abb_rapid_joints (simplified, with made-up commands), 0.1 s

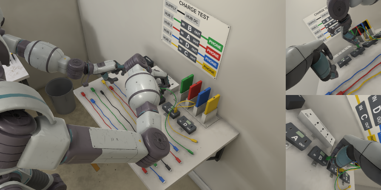R joints 63 15 -69 88 9 -95 54, 730 18 873, 0 -37 -93, 100 -1 1, 0, tips 23 51 152, 28 70 152, 9 54 93. L joints 34 65 -59 121 -29 -36 91, 611 230 898, 56 -15 -82, -79 22 -58, 13, tips 25 -34 134, 26 -82 135, 9 -55 93. Torso joints 543. Base. Camera 73 -696 1882, 41 55 -73, 80 -60 0
T_ROB_R: MoveAbsJ [63.0,15.0,-69.3,88.2,8.8,-94.8,53.6], v10, fine, tool0;
T_ROB_R: g_MoveTo 0.0;
T_ROB_R: Set_thumb [23.5,50.8,151.7];
T_ROB_R: Set_index [28.1,69.9,152.2];
T_ROB_R: Set_middle [8.7,54.2,93.0];
T_ROB_L: MoveAbsJ [34.1,64.6,-58.8,120.5,-29.3,-36.4,90.9], v10, fine, tool0;
T_ROB_L: g_MoveTo 13.3;
T_ROB_L: Set_thumb [24.6,-34.4,133.8];
T_ROB_L: Set_index [25.7,-81.8,135.4];
T_ROB_L: Set_middle [8.5,-54.5,92.6];
Set_torso [543.1];
Set_base [0.0,0.0,0.0];

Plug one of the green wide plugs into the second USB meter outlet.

T_ROB_R: MoveAbsJ [62.9,15.1,-69.3,88.2,8.9,-94.8,53.5], v30, fine, tool0;
T_ROB_R: Set_thumb [25.0,58.6,149.3];
T_ROB_R: Set_index [28.1,65.4,150.7];
T_ROB_R: Set_middle [8.7,54.1,92.9];
T_ROB_L: MoveAbsJ [34.2,64.6,-58.8,120.6,-29.2,-36.5,90.9], v20, fine, tool0;
T_ROB_L: g_MoveTo 13.5;
T_ROB_L: Set_thumb [24.6,-34.6,133.8];
T_ROB_L: Set_index [25.5,-81.6,135.4];
T_ROB_L: Set_middle [8.5,-54.5,92.7];
Set_base [0.1,0.2,0.0];
